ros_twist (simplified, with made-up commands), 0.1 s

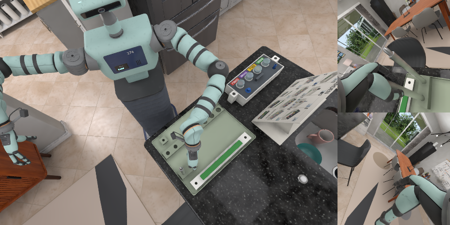R 415 -440 1314, 1 0 -100, 98 -18 1, 81, tips 13 -10 103, 18 89 104, 3 90 105. L 604 164 1108, 0 0 -100, -98 18 0, 10, tips 13 -22 105, 20 -43 105, 5 -45 105. Base. Camera 715 137 1904, -44 -1 -90, 25 96 -13

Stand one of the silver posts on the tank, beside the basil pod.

right_twist: {linear: {x: 0.000, y: 0.000, z: 0.000}, angular: {x: 0.00, y: 0.00, z: 0.00}}
right_gripper: {position: 0.081}
right_thumb: {thumb_x: 0.000, thumb_y: 0.000, thumb_z: 0.000}
right_index: {index_x: 0.000, index_y: 0.000, index_z: 0.000}
right_middle: {middle_x: 0.000, middle_y: 0.000, middle_z: 0.000}
left_twist: {linear: {x: 0.002, y: -0.002, z: 0.005}, angular: {x: 0.00, y: 0.00, z: 0.00}}
left_gripper: {position: 0.000}
left_thumb: {thumb_x: 0.000, thumb_y: 0.000, thumb_z: 0.000}
left_index: {index_x: 0.000, index_y: 0.000, index_z: 0.000}
left_middle: {middle_x: 0.000, middle_y: 0.000, middle_z: 0.000}
cmd_vel: {linear: {x: 0.000, y: 0.000}, angular: {z: 0.00}}
